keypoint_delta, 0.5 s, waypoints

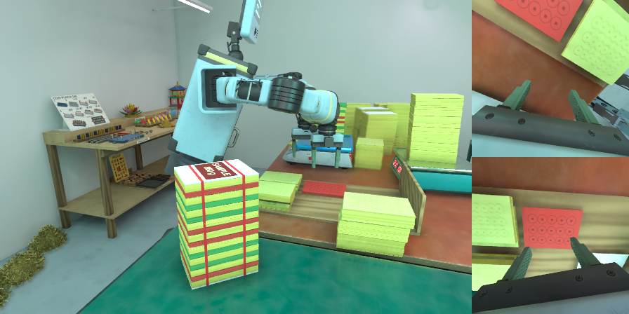R 340 347 1096, 0 100 -4, 100 0 -6, 76. L 296 352 1269, 0 100 2, -100 0 6, 75. Base. Camera 464, 0 27 96, 100 2 0

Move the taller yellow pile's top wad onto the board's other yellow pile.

R500500500 L500500500 B442461404
